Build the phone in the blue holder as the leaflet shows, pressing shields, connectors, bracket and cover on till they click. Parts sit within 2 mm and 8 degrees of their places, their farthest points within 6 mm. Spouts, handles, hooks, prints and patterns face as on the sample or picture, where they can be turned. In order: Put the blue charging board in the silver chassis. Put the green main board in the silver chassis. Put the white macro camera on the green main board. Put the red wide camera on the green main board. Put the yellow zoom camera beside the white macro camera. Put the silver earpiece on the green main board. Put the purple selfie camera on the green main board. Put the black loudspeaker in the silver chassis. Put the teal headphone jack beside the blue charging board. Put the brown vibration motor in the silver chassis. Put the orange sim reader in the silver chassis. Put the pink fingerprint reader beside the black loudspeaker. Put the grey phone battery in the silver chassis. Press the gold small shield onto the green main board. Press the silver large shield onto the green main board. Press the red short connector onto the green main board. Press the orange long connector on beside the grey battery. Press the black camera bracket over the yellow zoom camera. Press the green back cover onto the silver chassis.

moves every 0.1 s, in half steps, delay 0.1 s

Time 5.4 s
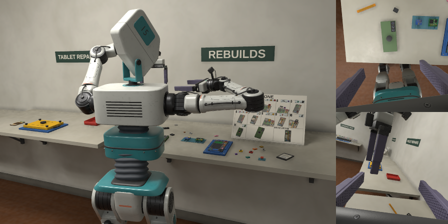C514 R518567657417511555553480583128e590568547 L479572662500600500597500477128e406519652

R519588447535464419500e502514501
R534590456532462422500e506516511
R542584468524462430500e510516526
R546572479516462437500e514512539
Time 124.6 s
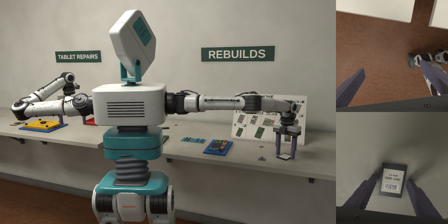C514 R650656602500600500563500423070e591573558 L360615650500600500599500490128e319580595

hold
hold
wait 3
R500494500
R500484500
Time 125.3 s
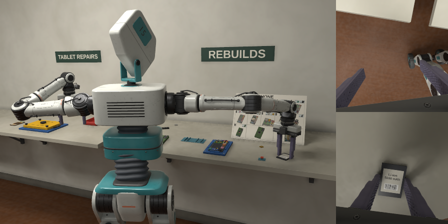C514 R650656602500600500563500423055e591573558 L360615650500600500599500490128e319580595

R498470499
R495458502
R481454509500496500500
R459456519500492500500
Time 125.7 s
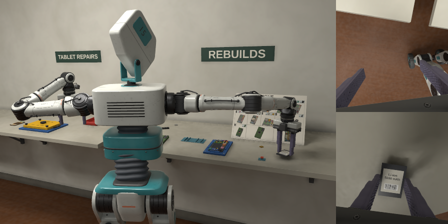C514 R650650602500600500563500423055e590572557 L360615650500600500599500490128e319580595

R427470534499486502500e489498469
R400484546499482502500e489504469
R383494554499482502500
R373498556499482502500
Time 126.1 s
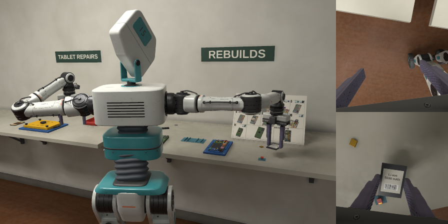C514 R635643609501600500571499429055e588572550 L360615650500600500599500490128e319580596

R370500559501480503500
R372502558501480503500e505504513
R372502560501482503500e510510526
R372502560501482503500
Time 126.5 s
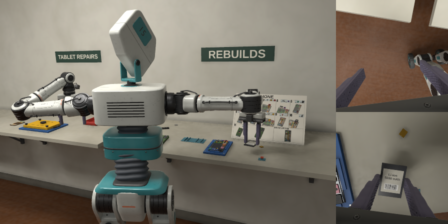C514 R607643622501600500580499440055e588571549 L360615650500600500599500490128e319580596

R372504560501480503500
R375508557501480503500
R392516549499482502500
R413520541499484502500
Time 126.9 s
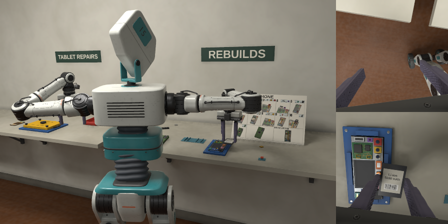C514 R580644634501600500588499452055e591573560 L360615650500600500599500490128e319580596

R445518526501490503500
R473510512501494503500
R490504502
hold
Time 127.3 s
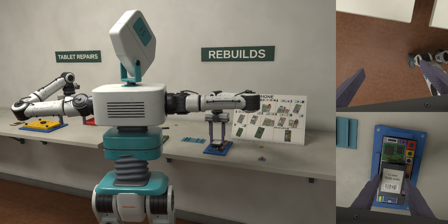C514 R567648640500600500592500460055e593574570 L360615650500600500599500489128e319580596

hold
R500508500
R500516500
R501516503
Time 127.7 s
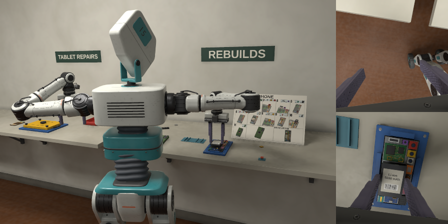C514 R566648640500600500592500460055e593574570 L360615650500600500599500490128e319580596

R501512503
R500510500
R500508500
R500504500
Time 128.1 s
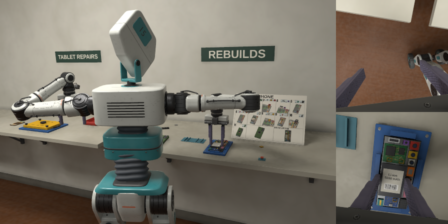C514 R566652641500600500592500460055e593574571 L360615650500600500599500490128e319580596

hold
hold
R500502500
R500500500499500502510
R500500500500500500505
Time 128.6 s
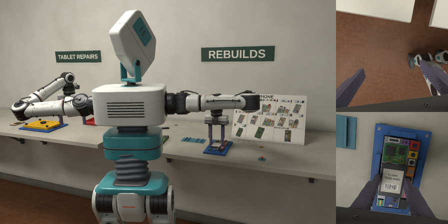C514 R566652641500600500592499460055e593574571 L360615650500600500599500490128e319580596

hold
hold
R501500498
hold
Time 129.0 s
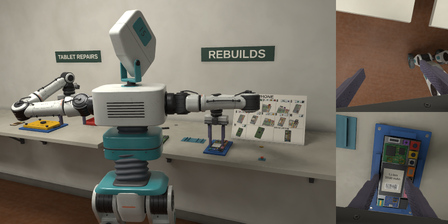C514 R566652641501600500592499460060e593575571 L360615650500600500599500490128e319580596

hold
R500494500
R500488500
R500476500
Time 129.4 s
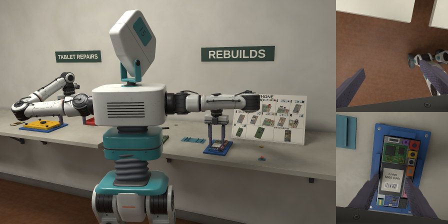C514 R566651640501600500592499460060e593574571 L360615650500600500599500490128e319580596

R504466500499498502500
R524468500499490502500
R548476499500480500491
R584488502500468500500
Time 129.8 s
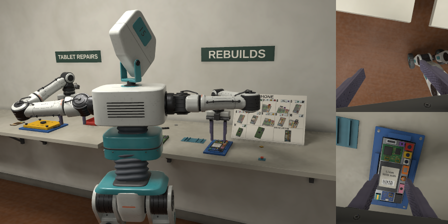C514 R570644640500600500594500465060e593574570 L360615650500600500599500490128e319580596

R616496500500458500481
R635500500500454500500
R644502499501452498472
R646512500501452498500
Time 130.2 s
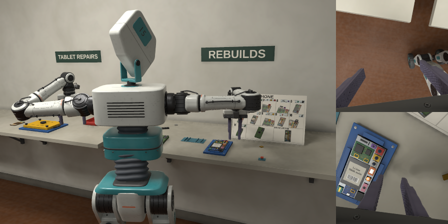C514 R596643640499600500600501496033e592573566 L360615650500600500599500490128e319580596

R642520500501452498500
R624528501501456498500
R600532500502460496500
R565524500500472496500
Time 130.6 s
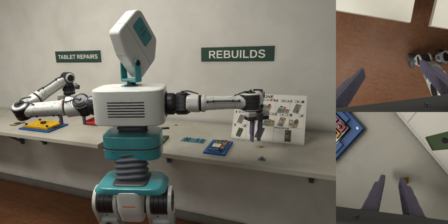C514 R624648640498600500596502529032e593574571 L360615650500600500599500490128e319580596

R532514501500486496500
R512506503
hold
R500502500500500500500
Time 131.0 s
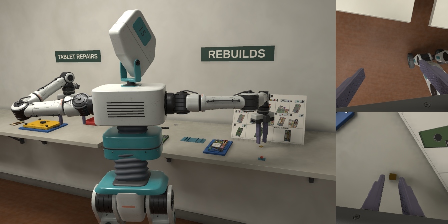C514 R631651640500600500592500539032e594575575 L360615650500600500599500490128e319580596

hold
hold
R501512503500498500500
R501524503
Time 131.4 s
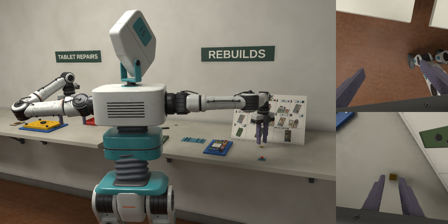C514 R631651640500600500592500539032e594575575 L360615650500600500599500490128e319580596

R501524503500498500500
R501518503500498500500
R501512503500498500500
R500508500
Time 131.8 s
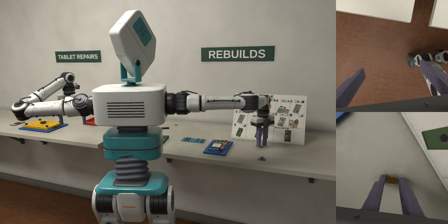C514 R631656641500600500591500540032e594576577 L360615650500600500599500490128e319580596

hold
hold
R500500500500500500477
hold
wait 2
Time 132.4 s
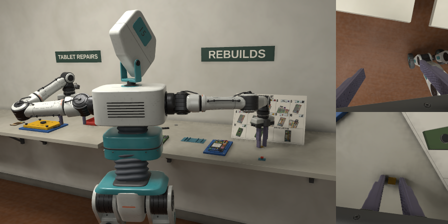C514 R631656641500600500591500541032e594576577 L360615650500600500599500490128e319580596

hold
hold
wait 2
R500494500
R500484500
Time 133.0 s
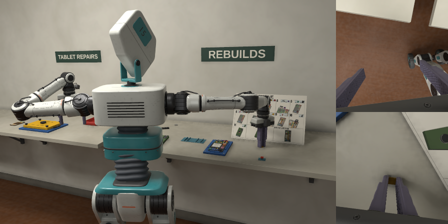C514 R631656641500600500591500541018e594576577 L360615650500600500599500490128e319580596

R498470499
R495458502501498498500
R480454506500490500500
R458456510500480500500
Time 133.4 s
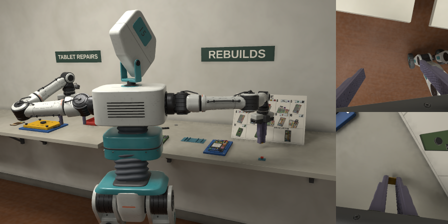C514 R630649641500600500591499542018e594575576 L360615650500600500599500490128e319580596

R428470519500470500500
R402484525500462500500
R385494529497458501500
R377500532499458502500
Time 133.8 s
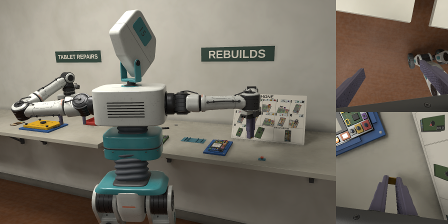C514 R613643646501600500578499563018e593574573 L360615650500600500599500490128e319580596

R374504535499458502500
R377508532499458502500
R392516527498460504500
R414520522500464504500
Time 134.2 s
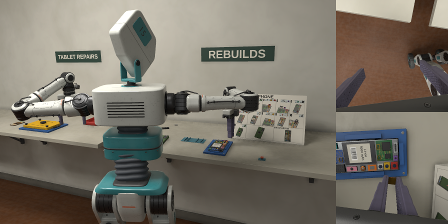C514 R589644652501600500557499582018e594575577 L360615650500600500599500490128e319580596

R446518514501476503500
R473510508500488500500
R490504502500496500500
hold
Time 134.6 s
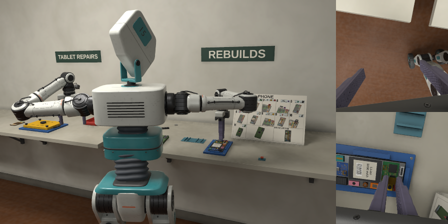C514 R576647655500600500540500592018e593577582 L360615650500600500599500490128e319580596

hold
hold
R502508501
R502516501
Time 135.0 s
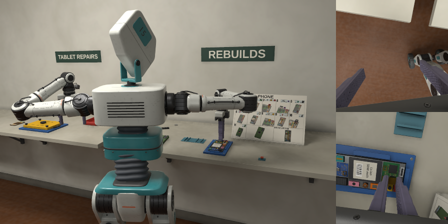C514 R576648655500600500540500592018e593577582 L360615650500600500599500490128e319580596

R502516501
R502512501
R502508501
R500506500
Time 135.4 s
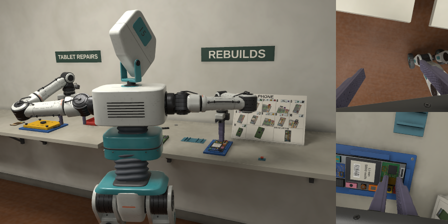C514 R576651655500600500540500592018e593578582 L360615650500600500599500490128e319580596

R500508500
R500512500
R500516500
R500520500
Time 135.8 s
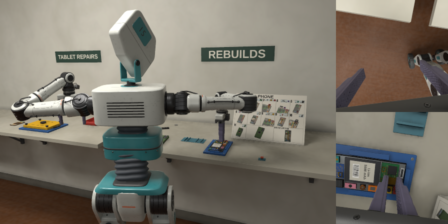C514 R576651655501600500540499592018e593578583 L360615649500600500599500490128e319580596

hold
hold
R501510498
R501502498499498502510
R501500498499498502505
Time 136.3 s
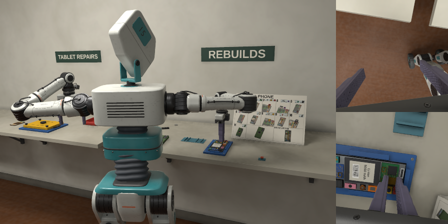C514 R576651655501600500540499592018e593578583 L360615649500600500599500490128e319580595

hold
hold
hold
hold
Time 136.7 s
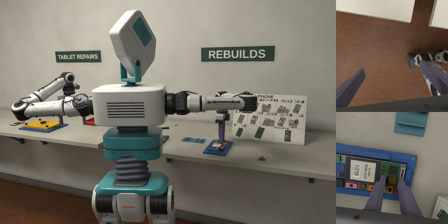C514 R576651655500600500539500592028e593578582 L360615650500600500599500490128e319580596

hold
R498496499
R498488499
R499472502
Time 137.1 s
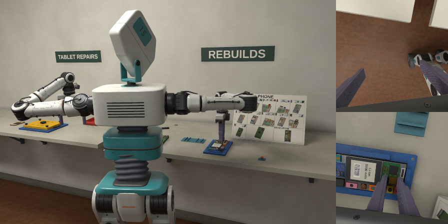C514 R576651655500600500539500592023e593578582 L360615650500600500599500490128e319580596

R502462501
R500468500
R500480500
hold
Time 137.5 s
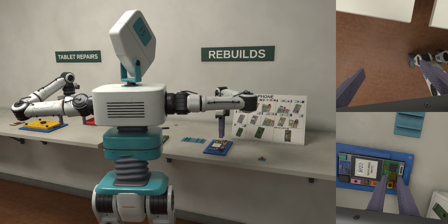C514 R576644655500600500539500592023e593577582 L360615650500600500599500490128e319580596

hold
hold
B500500502
B500500509
B500500519
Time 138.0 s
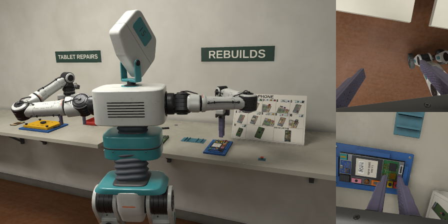C514 R576643655500600500539500592023e593577582 L360615650500600500599500490128e319580595

R497500501 B500500530
L498500499 B500500539
B500500548
R499498502 B500500556
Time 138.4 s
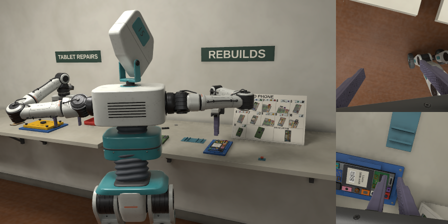C514 R568644666500600500531500595023e592577594 L353615641500600500600500498128e317580584

B500500563
R499500502 B500500568
L499500497 B500500573
B500500576
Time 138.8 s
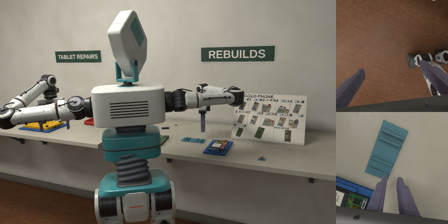C514 R549643686500600500513500599023e585577620 L342615621500600500599500517128e317580558

B500500578
B500500579
B500500578
B500500576
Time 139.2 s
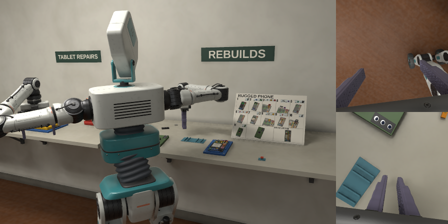C514 R519643705500600500489500599023e570577650 L334615592500600500592500540128e325580525

B500500572
B500500567
B500500561
B500500555
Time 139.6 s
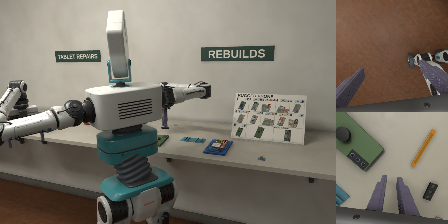C514 R492643715500600500469500595023e550577673 L332615568500600500582500557128e339581498

B500500547
L499500502 B500500538
R503500499 B500500528
B500500518
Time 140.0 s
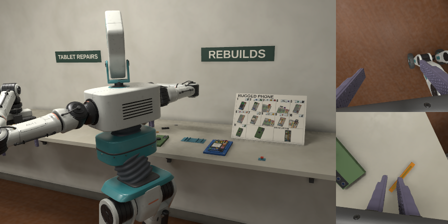C514 R466643719500600500453500589023e534577686 L335615547500600500571500570128e351580481

L502500501 B500500508
R502500501 L501500503 B504500495
B512500478
B521499461
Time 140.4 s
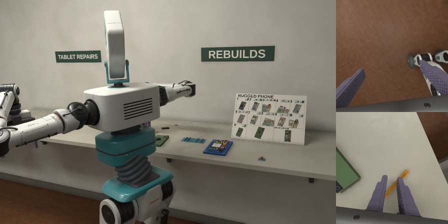C514 R463643719500600500451500587023e531577689 L335615544500600500569500572128e353580479

R499504502 L498502506 B529499448
R502502501 B535498439
R502500501500502500500 L499500502 B537498435
B536498436
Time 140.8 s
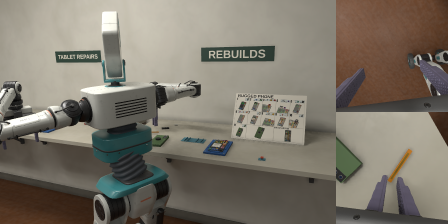C514 R477643725500600500465500594023e540577684 L324615571500600500579500561128e332580504

B532498443
B526499454
B518499468
B508500485
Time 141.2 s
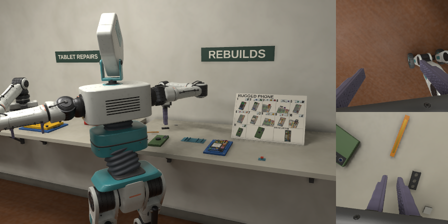C514 R494644730500600500482500598023e549577678 L317615605500600500588500547128e312580537

R498500499500498500500 L500498496
hold
L499500497
hold
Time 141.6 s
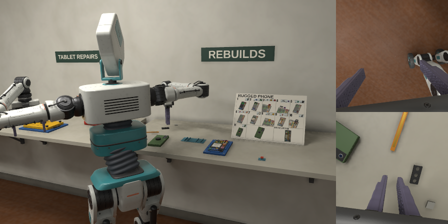C514 R496643730500600500484500599023e550577678 L316615610500600500590500544128e310580542

hold
hold
R503500508
R507500518500502500510
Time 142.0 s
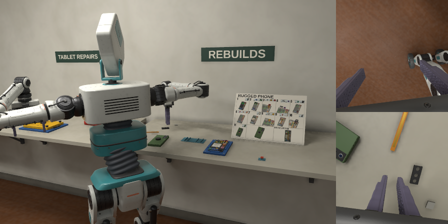C514 R496644730500600500484500599023e550577678 L316615610500600500590500544128e310580542

R517498547500506500500
R528500575500508500516
R539510602500508500500
R545520618501508498500
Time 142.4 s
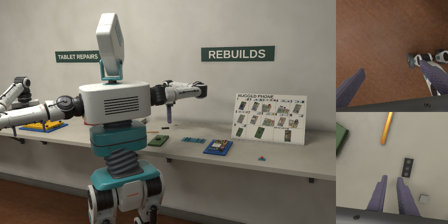C514 R500643740500600500488500599023e546578682 L316615610500600500590500544128e310580542

R541526612503508499500
R533530590503508499500
R523524558503506499500
R513514530
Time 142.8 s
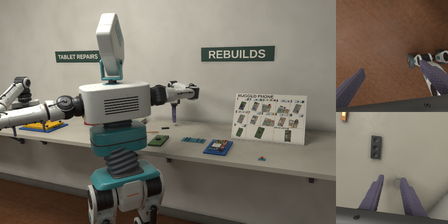C514 R508649763499600499494501600039e535583693 L316615610500600500590500544128e310580542

R505504513
hold
hold
hold
